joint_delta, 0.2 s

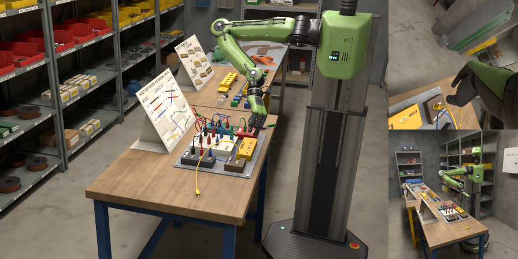R joints -48 88 141 -38 45, 339 -271 962, 26 -22 -94, 74 67 4, 13, tips 15 27 124, 15 67 125, 7 43 74, -10 40 66. Torso joints 779. Base. Camera 1946 169 1676, -84 -36 -40, -40 92 1

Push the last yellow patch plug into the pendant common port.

R508539478519615501t500501500i500500501m500500500r500500500 B500500500
